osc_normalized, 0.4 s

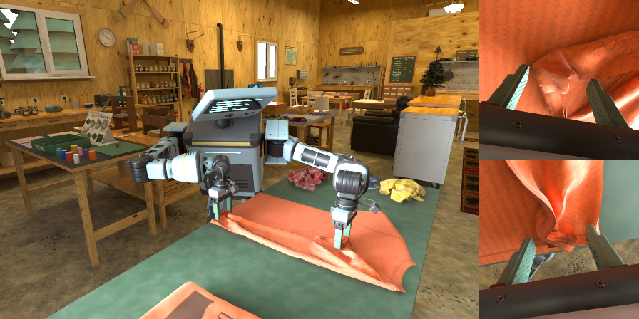R 380 38 831, -1 1 -100, 87 -50 -1, 65. L 526 476 835, -2 0 -100, 86 -50 -1, 75. Base. Camera 1402 252 1374, -95 -13 -29, -14 99 -2

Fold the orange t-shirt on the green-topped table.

[0.020, -0.010, 0.018, 0.103, 0.176, 0.015, -0.10, 0.021, -0.011, 0.014, 0.099, 0.168, 0.001, -0.31, 0.000, 0.000, 0.000]
